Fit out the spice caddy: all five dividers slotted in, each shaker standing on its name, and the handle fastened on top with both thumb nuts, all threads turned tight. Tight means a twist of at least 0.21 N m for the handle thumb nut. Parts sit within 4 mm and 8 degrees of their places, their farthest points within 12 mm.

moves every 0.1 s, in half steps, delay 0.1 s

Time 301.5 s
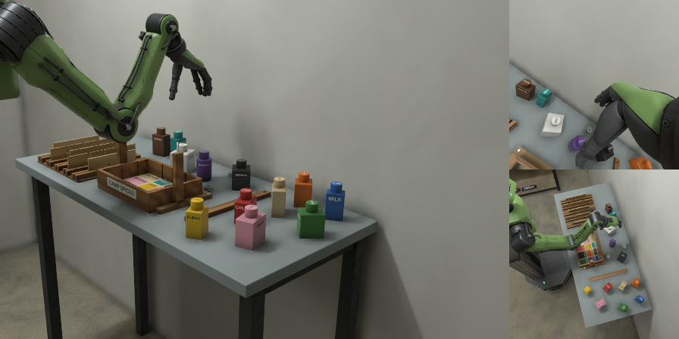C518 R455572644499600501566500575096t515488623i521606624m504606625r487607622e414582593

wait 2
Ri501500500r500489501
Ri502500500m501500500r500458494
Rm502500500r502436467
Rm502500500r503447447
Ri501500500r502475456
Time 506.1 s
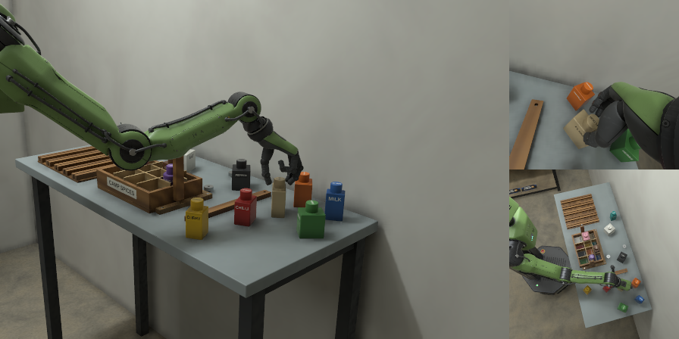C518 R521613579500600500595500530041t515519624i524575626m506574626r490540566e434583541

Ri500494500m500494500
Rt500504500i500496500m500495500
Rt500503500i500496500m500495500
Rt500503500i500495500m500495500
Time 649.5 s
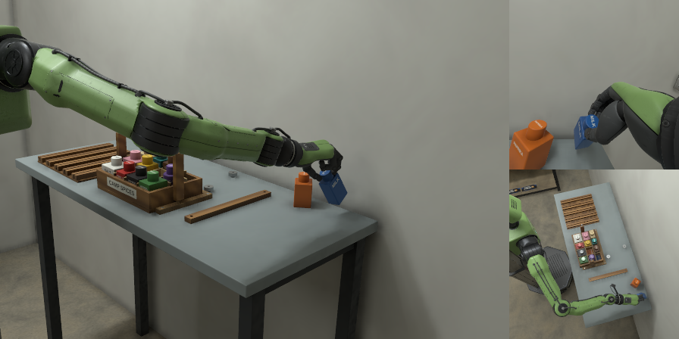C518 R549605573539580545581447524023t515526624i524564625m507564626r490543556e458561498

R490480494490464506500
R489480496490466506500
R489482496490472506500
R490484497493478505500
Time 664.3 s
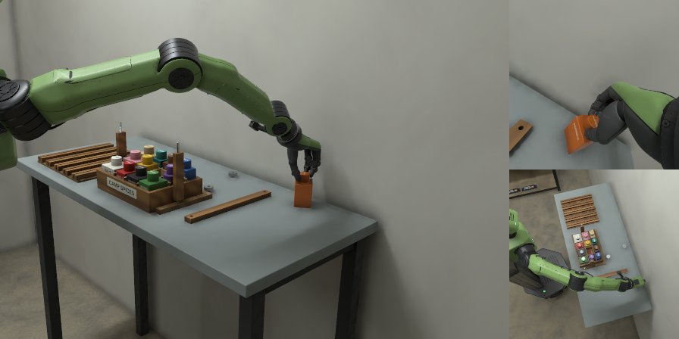C518 R539614596512599512572483568024t515527624i523564625m506566625r490540561e462537538

R500480500502496501500t500509498
R497462501503494502500t500510498r500501497
R494446503508490502500
R478438510507484504500t501511498
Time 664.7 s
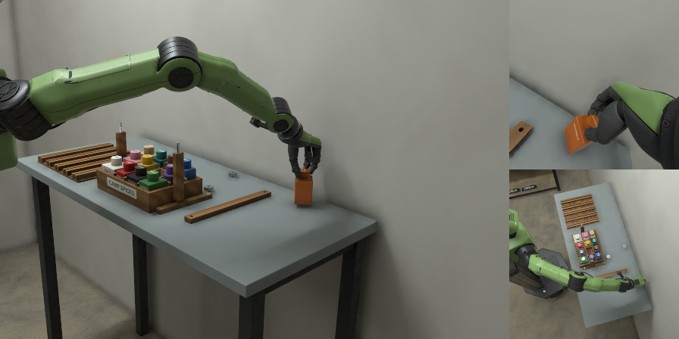C518 R538610596511599513570483569023t515526624i524564625m506566625r490541558e462535537

R455440522507474504500t501512497i499495498m500494498r499501499
R433450535505468503500r499502499
R419460540503466502500
R413470542501466503500i499495499
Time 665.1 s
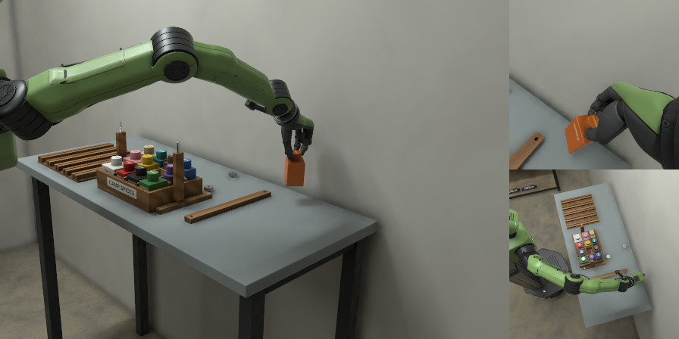C518 R530599600506598519559481579023t515527624i524564625m506566625r490542556e460530531

R412474539499466502500
R415480534500470500500
R424482527502474501500
R438486519502480501500
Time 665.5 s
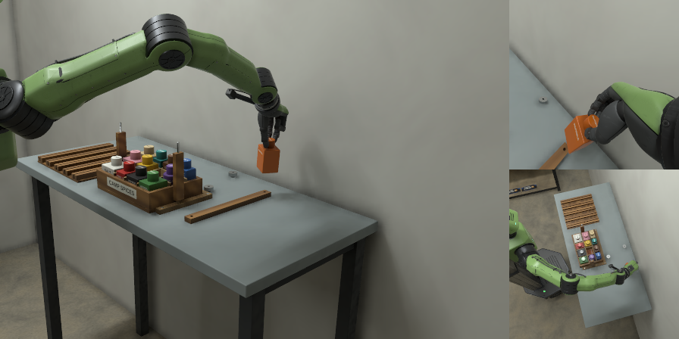C518 R513594609501598520539481590023t515527624i524564625m507566625r489543555e457524529

R455488513500486500500
R473494507500492500500
hold
R496498500
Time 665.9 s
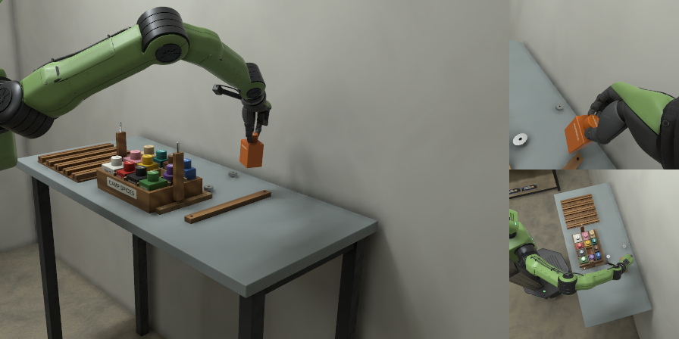C518 R503592612499598520529481594023t515527624i524564625m507566625r489543555e456521528

hold
hold
R500494500
R500482500e500482500
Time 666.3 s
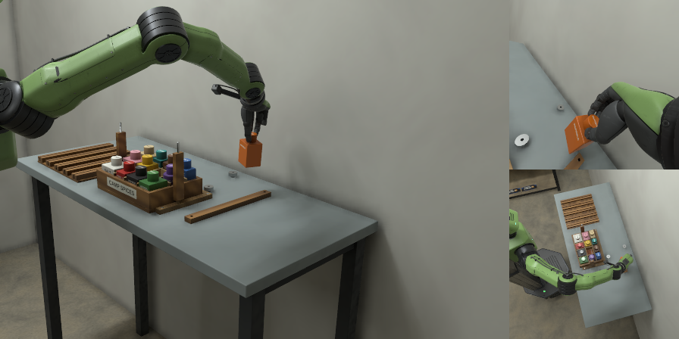C518 R502592612499598520529481594023t515527624i524564625m507566625r489543555e456521528

R500464500e500464500
R498452499e500452500
R497454498e500454500
R498462499e500462500
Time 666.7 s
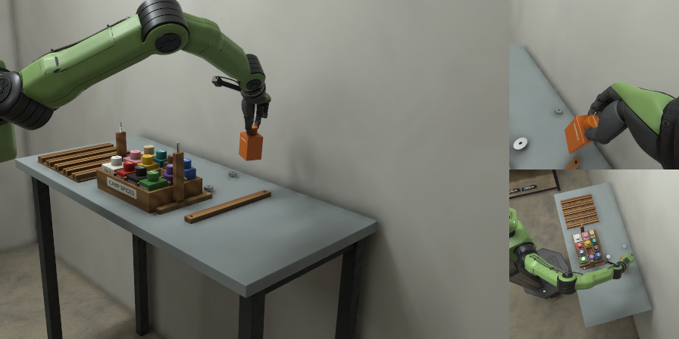C518 R503585612499598520529481594023t515527624i524564625m507566625r489543555e456515528

R500480500
hold
R500498500
hold
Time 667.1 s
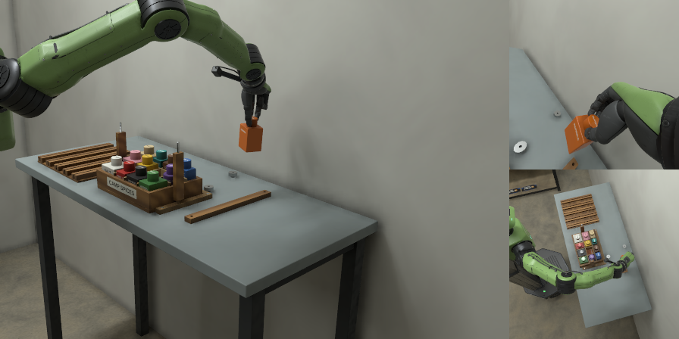C518 R502581612499598520529481594023t515527624i524564625m507566625r489543555e456510528

hold
hold
B494500503
B480500510
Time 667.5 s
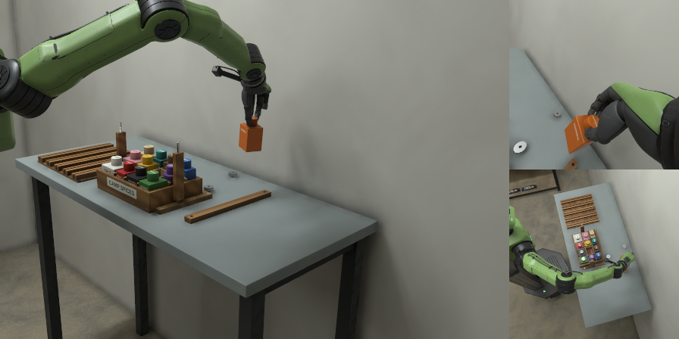C518 R502580612499598520529481594023t515527624i524564625m507566625r489543555e456510528

B463499519
B451499528
R490492494t502512497 B447498529
B452498526
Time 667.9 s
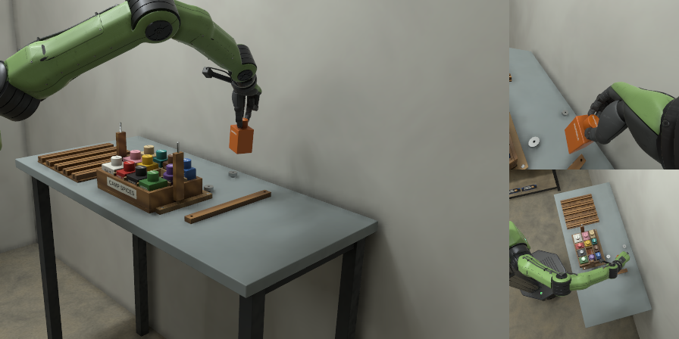C518 R494581607498598520525481595023t515527624i524564625m507566625r489543555e450510521

B463499520
R507504504 B480499510
hold
hold
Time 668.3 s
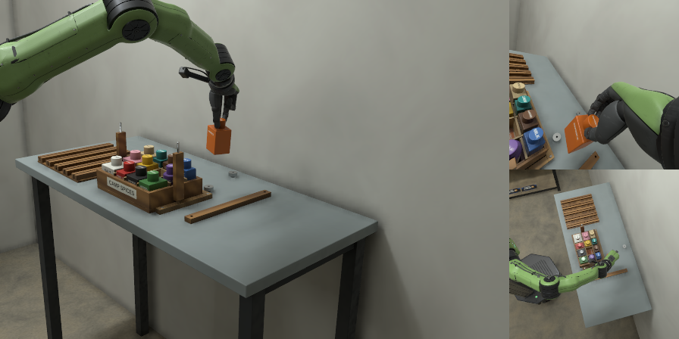C518 R481580602497598520520481596023t516527624i524564625m507565625r489543555e443510514

hold
R498498499
hold
hold
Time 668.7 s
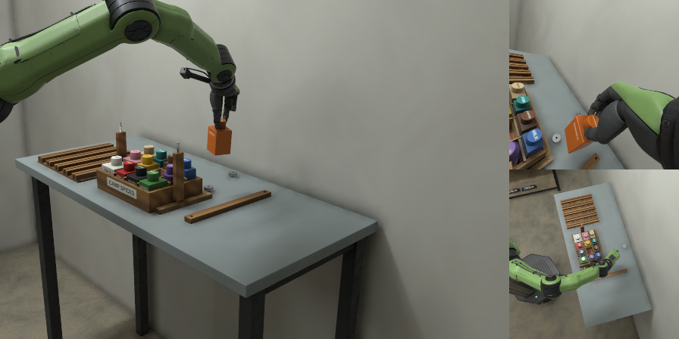C518 R481581603497598520519481596023t516527624i524564625m507565625r489543555e443510515

hold
hold
hold
hold
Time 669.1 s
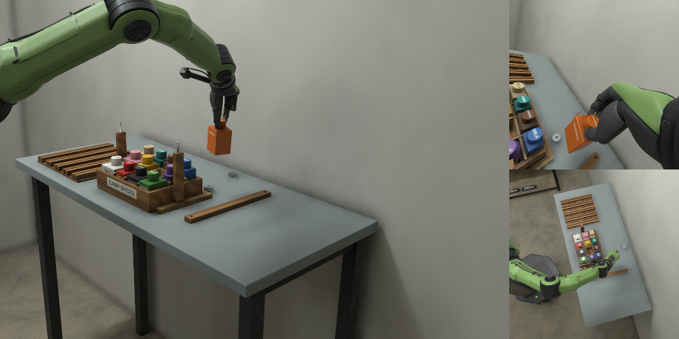C518 R482581603497598520520481596023t516527624i524564625m507565625r489543555e443510514

R485496503500496500500 B500500500
R466494506500492500500
R443490511500486500500
R425486509500480500500
